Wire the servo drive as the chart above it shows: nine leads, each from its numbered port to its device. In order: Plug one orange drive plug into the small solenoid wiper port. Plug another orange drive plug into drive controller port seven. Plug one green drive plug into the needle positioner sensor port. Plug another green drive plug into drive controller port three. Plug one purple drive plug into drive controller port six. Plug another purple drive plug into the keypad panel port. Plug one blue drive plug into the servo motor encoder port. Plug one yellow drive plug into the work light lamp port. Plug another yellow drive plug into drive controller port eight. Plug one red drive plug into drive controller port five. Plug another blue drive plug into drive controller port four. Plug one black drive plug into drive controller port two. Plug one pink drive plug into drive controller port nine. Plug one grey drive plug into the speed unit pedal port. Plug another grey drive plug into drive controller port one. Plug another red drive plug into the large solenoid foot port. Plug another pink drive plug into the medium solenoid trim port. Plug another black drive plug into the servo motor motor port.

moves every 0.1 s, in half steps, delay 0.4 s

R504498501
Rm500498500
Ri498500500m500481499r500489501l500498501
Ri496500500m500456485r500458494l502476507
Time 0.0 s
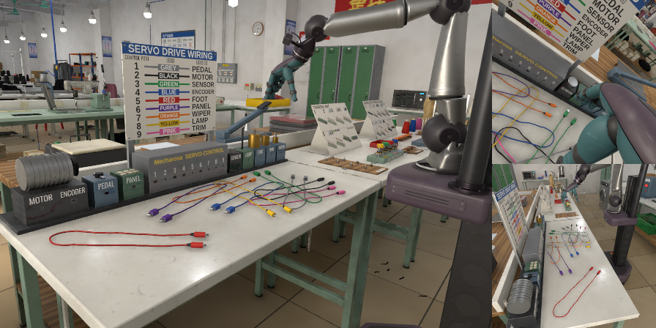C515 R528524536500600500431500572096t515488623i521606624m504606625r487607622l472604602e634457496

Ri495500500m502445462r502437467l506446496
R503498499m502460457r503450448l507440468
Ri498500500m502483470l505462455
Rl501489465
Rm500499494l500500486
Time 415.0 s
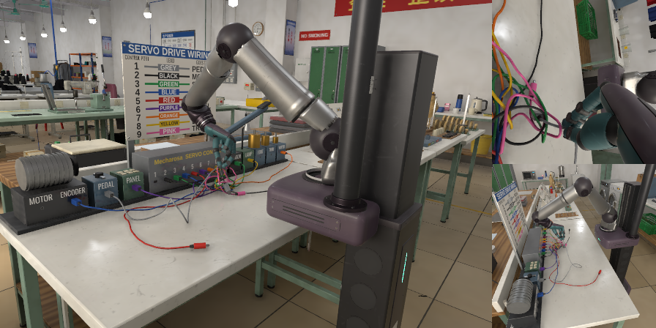C515 R483580521503588452600500506000t515539625i524550626m507552627r490543556l478542551e492488477

R507498499504458501500
R507496499504458501500
R507498499502458501500
R507496499502458501500
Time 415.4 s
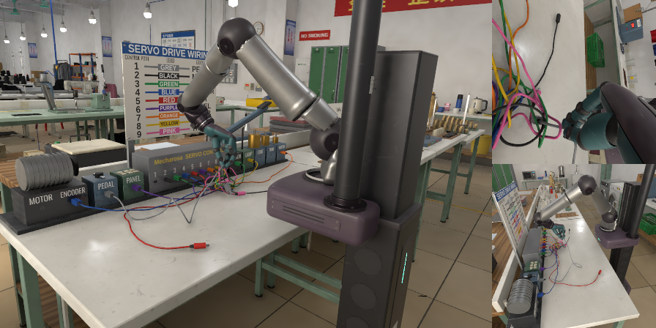C515 R484580522512589455596500527000t515539625i524550626m507552627r490543556l478542551e493486473

R510498497502456501500
R508496497502456501500
R508496497501458503500
R507496499503458503500
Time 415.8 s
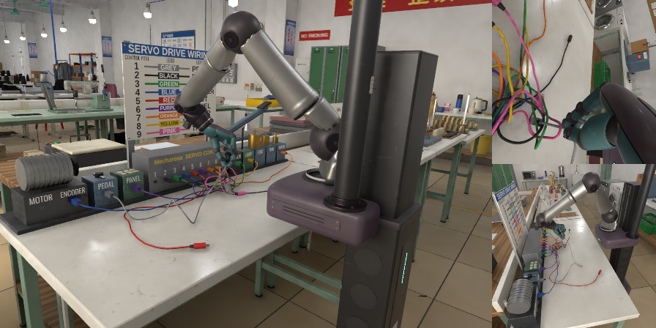C515 R486579522522589461587500549000t515539625i524550626m507552627r490543556l478542551e496483468

R509498499503458503500
R510498497502458501500
R508498497502458501500
R508498497501460503500
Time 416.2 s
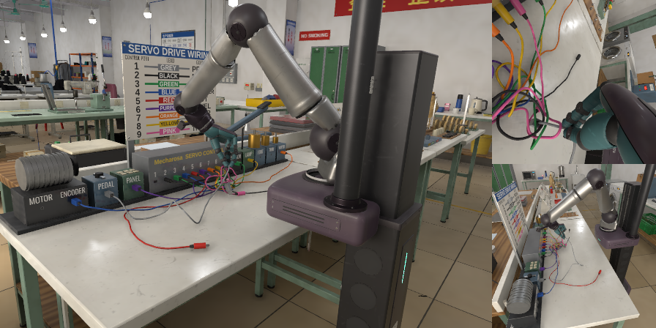C515 R487579522530590468572500569000t515539625i524550626m507552627r490543556l478542551e499479464

R507498499501468503500
hold
R504498500
hold
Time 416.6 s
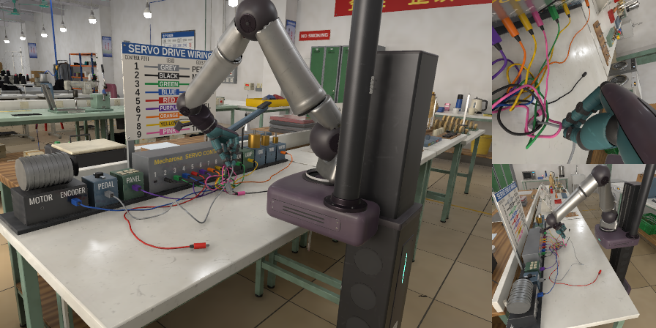C515 R488579522536590477554500584000t515539625i524550626m507552627r490543556l478542551e504475460

hold
hold
hold
R507484499501498503500
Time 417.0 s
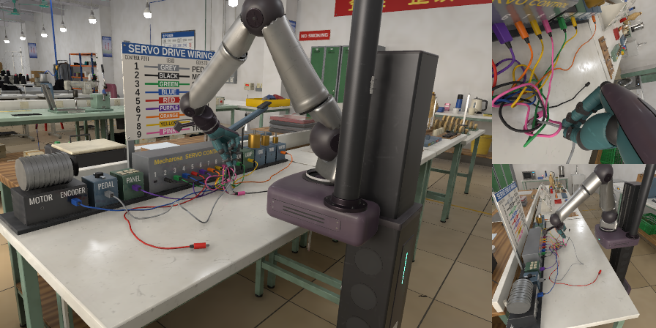C515 R489579522538591481544500590000t515539625i524550626m507552627r490543556l478542551e508473458

R510472496501496503500
R514460491503494503500
R518458488501492503500
R517458485500492500500
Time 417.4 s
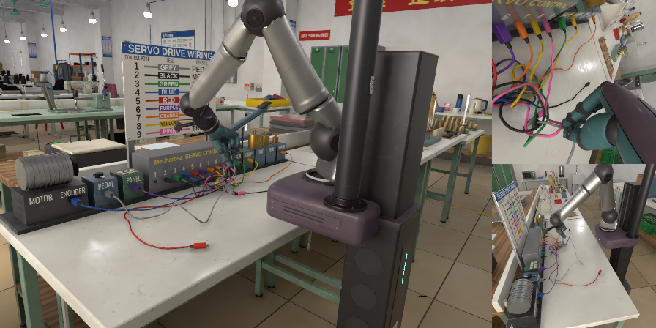C515 R489579522538591481544500590000t515539625i524550626m507552627r490543556l478542551e508473458

R517462483498492499500
R519464480499492497500
R520466476498490495500
R520466476497490492500
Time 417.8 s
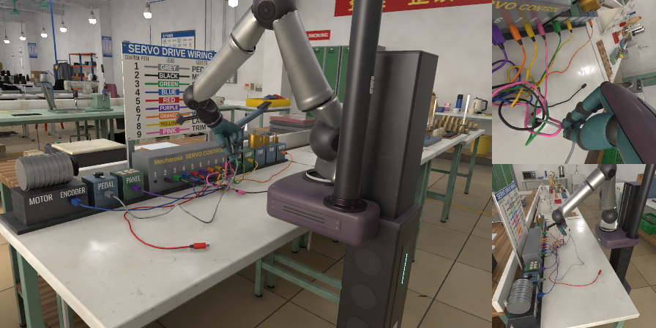C515 R491572520537592484540500592000t515539625i524550626m507552627r490543556l478542551e516468457

R520468476497490492500
R514478482498492495500
hold
hold
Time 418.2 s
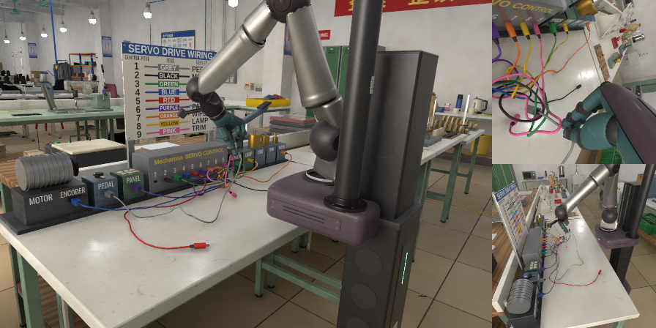C515 R494566516540590485536500593000t515539625i524550626m507552627r490543556l478542551e523465456

hold
hold
R504502501500514500500
R505506504500526500500
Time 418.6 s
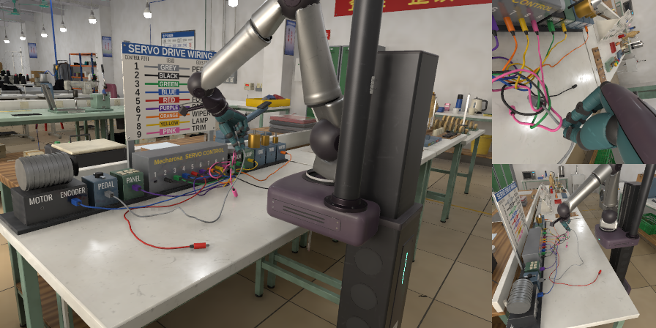C515 R495564514542589485532500595000t515539625i524550626m507552627r490543556l478542551e527464456

R504510506500536500500
R503510508500540500500
R504512506500542500500
R504512506500542500500
R504512506500542500500
